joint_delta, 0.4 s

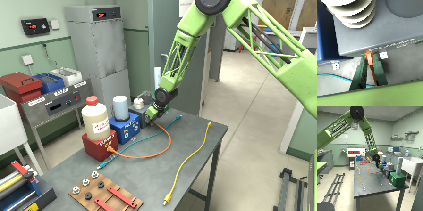R joints 2 48 112 -2 -10 0, 928 -27 43, 51 -1 -86, 0 -100 1, 17. Torso joints 717. Base. Camera 343 695 662, 50 -71 -49, -82 -57 -2

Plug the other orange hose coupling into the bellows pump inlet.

R501500507500486500483 B500500500
